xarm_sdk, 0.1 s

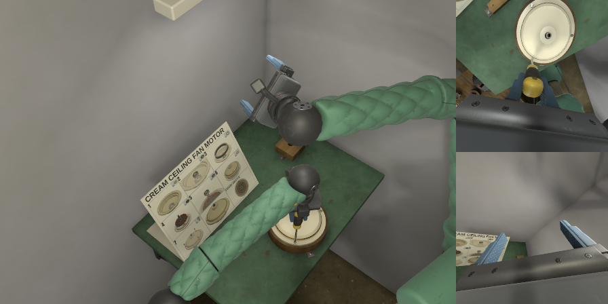R 661 41 1616, 89 -35 -31, -2 -69 72, 110. L 526 -4 1093, -1 0 -100, -61 -79 0, 31. Camera 117 604 2392, 46 -39 -80, -68 -73 -4
right.set_servo_cartesian([661.5, 40.8, 1616.2, 113.3, -38.3, 53.7])
right.set_gripper_position(850)
left.set_servo_cartesian([525.9, -4.2, 1092.5, 179.9, 0.4, -37.8])
left.set_gripper_position(239)

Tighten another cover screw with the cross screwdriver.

right.set_servo_cartesian([660.1, 40.6, 1616.6, 113.2, -38.4, 53.8])
left.set_servo_cartesian([525.9, -3.9, 1094.6, 180.1, 0.3, -12.6])
left.set_gripper_position(153)
